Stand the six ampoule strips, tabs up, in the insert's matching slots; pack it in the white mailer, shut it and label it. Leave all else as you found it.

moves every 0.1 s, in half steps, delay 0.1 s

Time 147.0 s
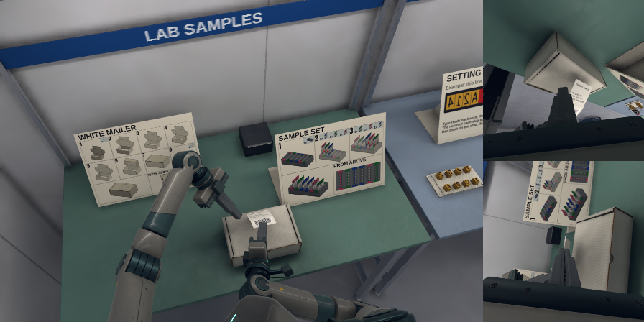C554 R507778383514540591509591459000e575784309 L488786395557577471545500589000e422746336

R499500498
hold
hold
hold
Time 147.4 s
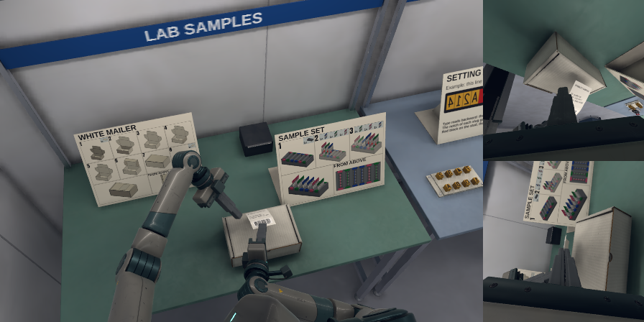C554 R507779383514540591509591459000e574784308 L488786396557577471545500589000e422746336

R497498497 L497498497
hold
hold
hold
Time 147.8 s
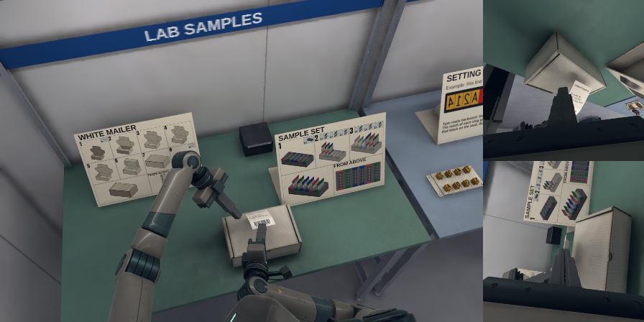C554 R506779383514540591509591459000e574784308 L488786396557577471545500589000e422746336

hold
R497514497500502500500e490506482
R495530498e484512461
R492540496499504498500e487514456 L499498496
R495542493e492508467
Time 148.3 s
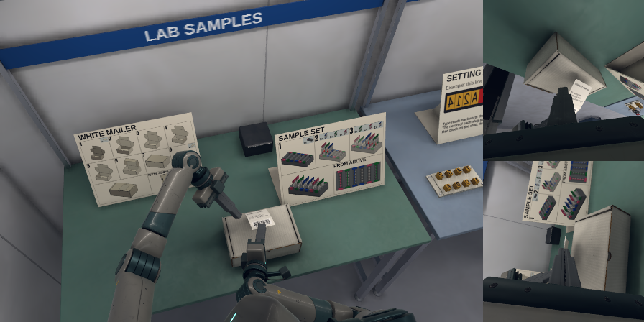C554 R506782384515540590509590458000e572786303 L488786396557577471545500589000e422746336

R499536490502502499500e502504480
R502534487 L504500499
R503532484 L527512503
R504530486 L553522511
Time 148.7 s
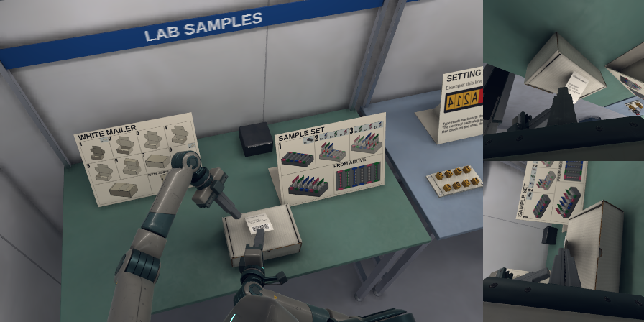C554 R506788382516540590509591459000e573787299 L488786396557577471545500589000e422746336

R504528486 L571534515500502500500
R502524489 L576536518
R502522489 L569540516500502500500
R500520489 L557542512
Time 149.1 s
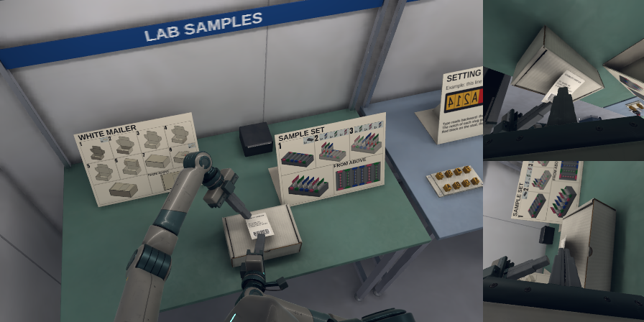C554 R506793380516539590509591459000e575787297 L499792399557577470546501589000e433743339

R499514492 L536544506
L518540502
L504526499
R499498498500500500513 L499512498
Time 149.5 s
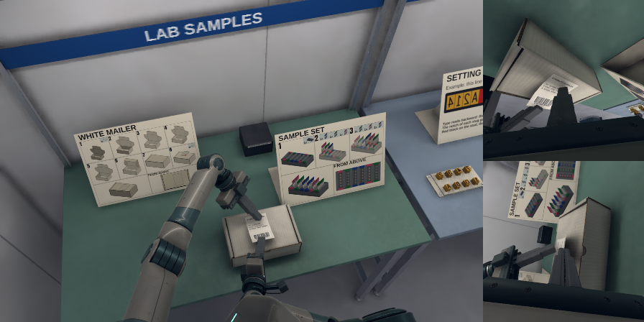C554 R506796379516539590509591459000e575787296 L505799400557576469547501588000e439742340

hold
hold
hold
R501498496
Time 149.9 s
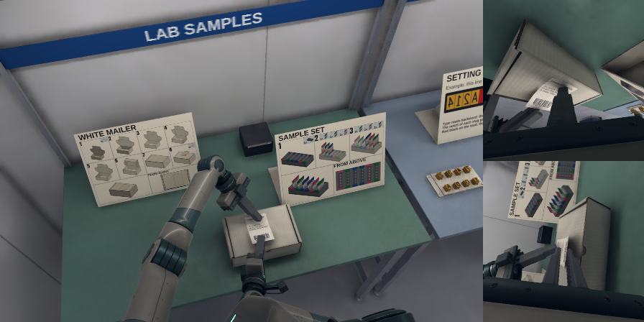C554 R506795379516540590509591459013e575787296 L505799400557576470547500588000e439742340

R503494484
R506490470
R507488459
R508486457
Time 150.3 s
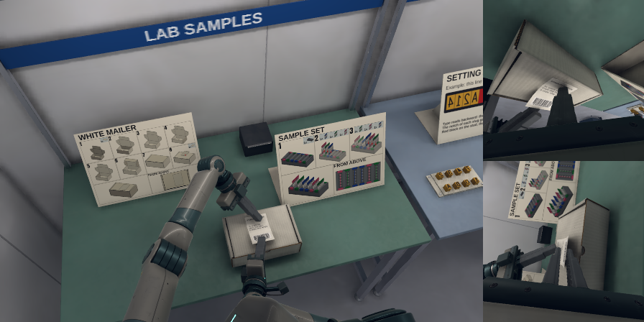C554 R507795377516540590509591459013e576787293 L505799400557576470547500588000e439742340

R510486456
R511486458e509500482
R506490470
R502494482
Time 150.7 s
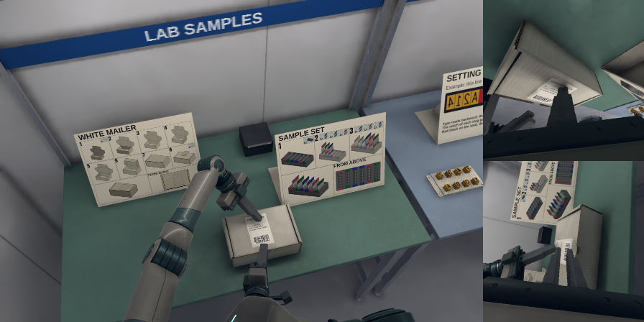C554 R508793369516540590509591459013e578788290 L505799400557576470547500588000e439741340

hold
hold
hold
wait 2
R500500500
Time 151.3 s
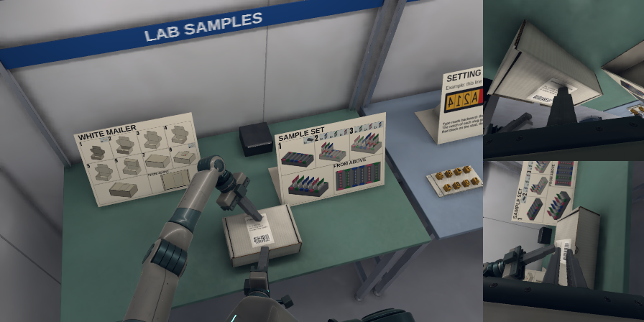C554 R509792368516540590509591459013e578788289 L505799400557576470547500588000e439741340

hold
hold
R500498500
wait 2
R539518507487496488500 L500486494
R577536515474492475500 L502470487
R609546527465488466500e597466540 L507464466
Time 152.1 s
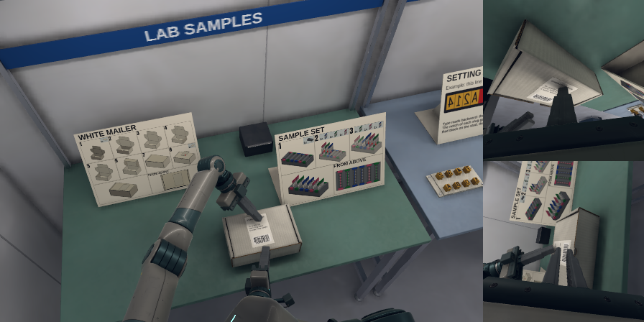C554 R514795370517544588515587454013e582786291 L505798400557577470547500589000e439742340

R616542533461484463540e602458553 L511476447
R612526547460480459540e596450574 L512498445
R604510559459476455540e586442588 L508518457
R599492569459472455537 L504526475
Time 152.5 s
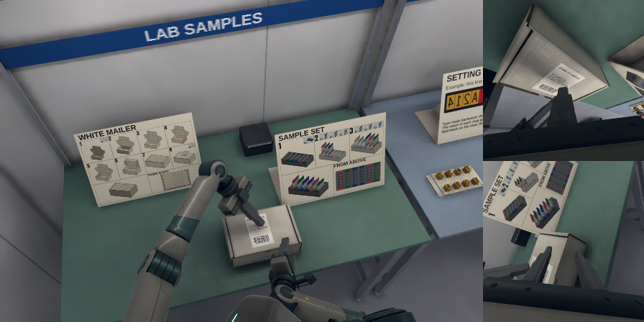C554 R533801377519559578539569439074e599779301 L507796392556577470546500589000e435750334

R598482572459468457500 L502528487
R604480565462462458500 L500520494
R609482557467458461500 L500506494
R613486549471456461500 L499484492
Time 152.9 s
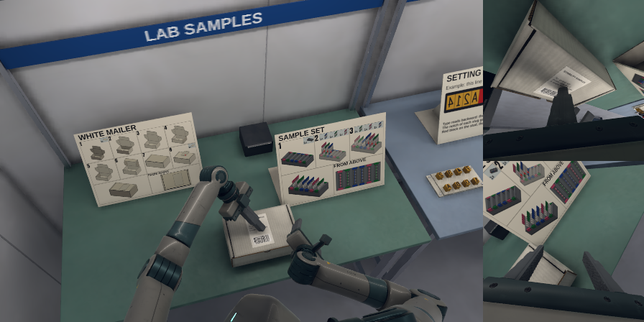C554 R550799388520571568566541437090e615764315 L508800391557577470546500589000e435751333

R616488546475454464500 L502468487
R615486548478450463500 L505464466
R612480552481446464500 L509474448e479528476
R604470559485444463500 L510500444e481532471
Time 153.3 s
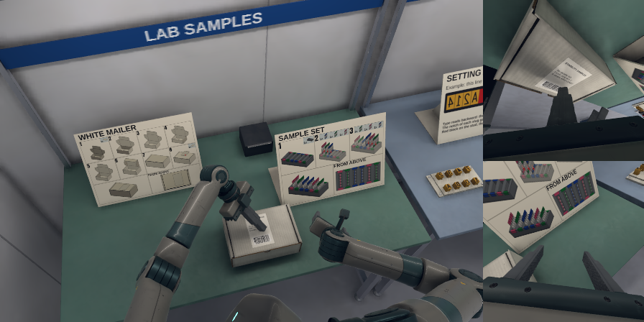C554 R570797397518576563588517455090e635742319 L509796387557577470546500589000e433754330

R590460562490446465500 L507518455
R561466546493460475500 L504530475
R532480525 L500530487
R509492507 L499520496
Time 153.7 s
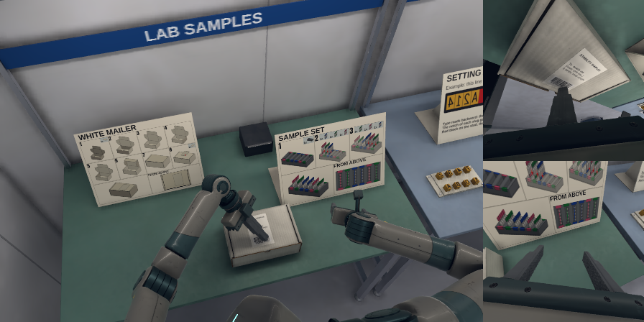C554 R582792405514577563598500479090e645726320 L510800381557577470547500589000e431758327

hold
hold
hold
hold
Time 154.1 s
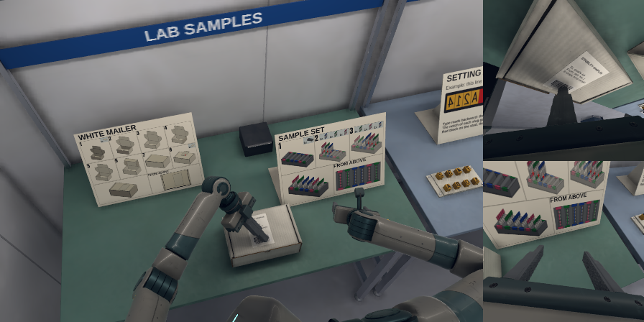C554 R583792406514577563598500479090e645725320 L510800381557576470547500588000e431758327

L497482499
L494462494
L479448478
L460452453
L437472425e415522458
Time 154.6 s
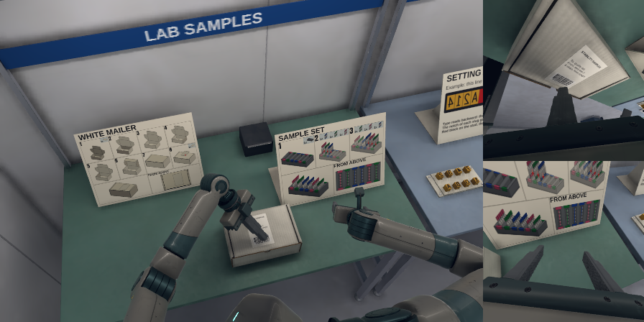C554 R583792406514577563598500479090e645725320 L507794379557577470546500589000e428759325

L420488405499500498540e396530441
L411502394499500498540e387530427
L410506390499502498540e382520423
L409508388497502499540e385514420
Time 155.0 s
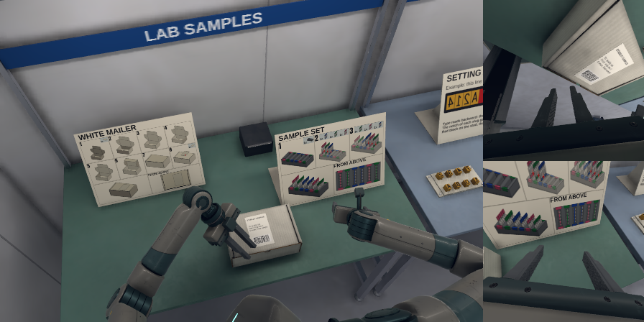C554 R582792406514577563598500479090e645725320 L493793363557577471546499589040e409764314

L409506388497502499540e391510415
L407504389497502499521
L408500390
L409496388
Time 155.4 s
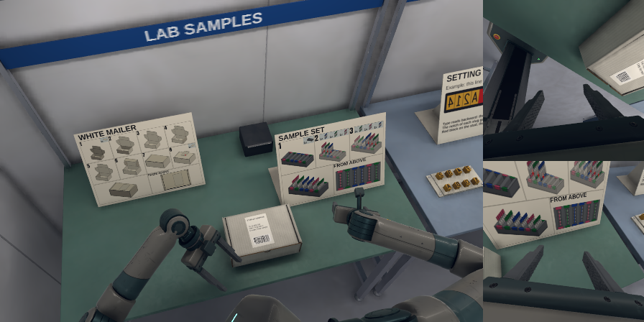C554 R583792406514577563598500479090e645725320 L478794345557577471546499589090e391766299

L413492387
L417488385
L425486389
L446488419
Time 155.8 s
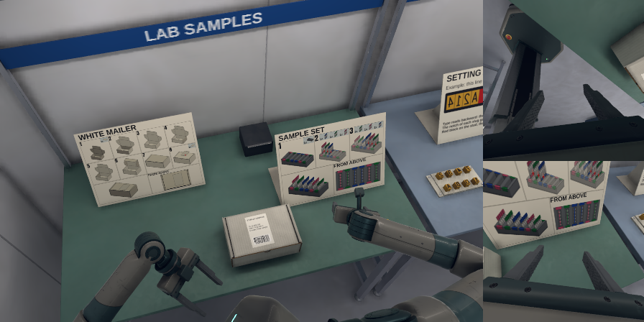C554 R582792406514577563598500479090e645725320 L464792327557577471546499589090e376764281

L471494455
hold
L499500496
hold
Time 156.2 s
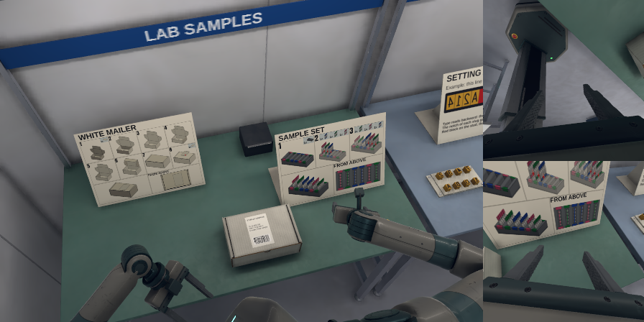C554 R582792406514577563598500479090e645725320 L460792321557577470547500588090e372763276

hold
hold
hold
hold
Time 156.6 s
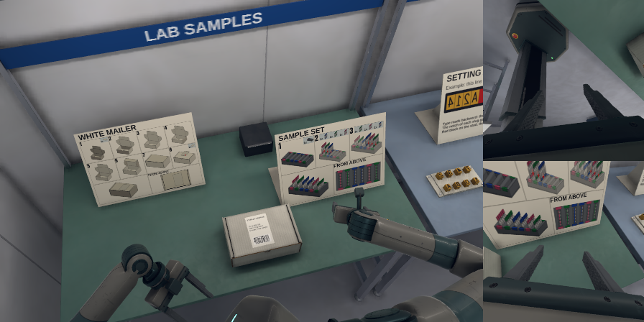C554 R582792406514577563598500479090e645725320 L460792321557576470547500588090e372763276

hold
hold
hold
hold
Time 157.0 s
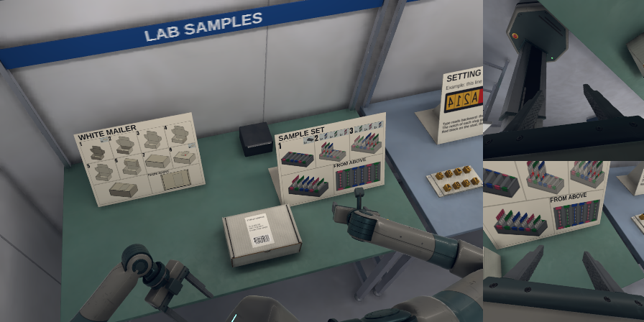C554 R582792406514577563598500479090e645725320 L460792321557576470547500588090e372763276

hold
hold
hold
hold
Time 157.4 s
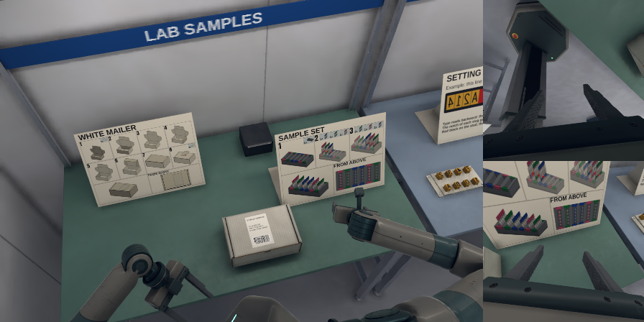C554 R582792406514577563598500479090e645725320 L460792321557576470547500588090e372763276

done
